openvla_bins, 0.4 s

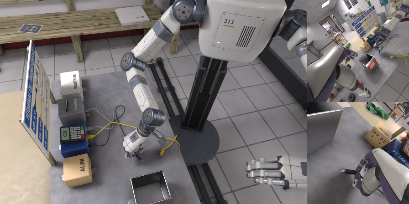R -86 242 989, -2 69 73, -87 35 -35, 0, tips 16 35 106, 20 49 107, 6 44 65, -10 41 58, -22 41 53. L 324 200 629, -35 45 82, 91 36 20, 96, tips 15 12 123, 21 -106 124, 4 -106 125, -13 -107 122, -28 -104 102. Base. Camera 1774, 6 -63 -77

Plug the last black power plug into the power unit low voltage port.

128 125 125 128 128 128 1 128 128 128 128 128 128 128 128 127 128 128 127 128 129 127 128 128 128 128 128 128 255 128 128 128 128 128 128 128 128 128 128 128 128 128 128 128 128 128 128
